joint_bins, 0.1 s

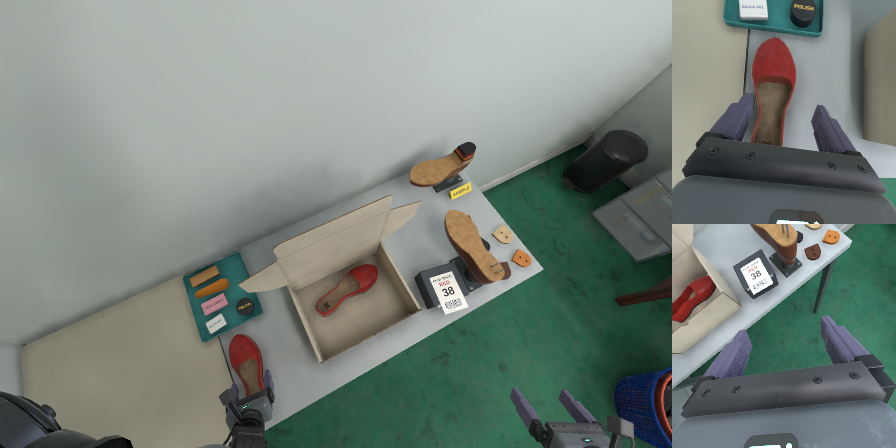R joints -19 100 -58 125 28 -12 -110, 289 -406 1078, 62 23 -75, 31 -95 -4, 94. L joints -42 15 -51 97 73 -25 -144, 81 208 893, 45 39 -80, 66 -75 0, 80. Torso joints 681. Base. Head 20 66. Camera 216 20 1791, 38 14 -91, 34 -94 0

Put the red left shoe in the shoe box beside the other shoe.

128 128 128 128 128 128 128 255 128 125 129 121 127 130 134 218 128 128 128 128 128 128
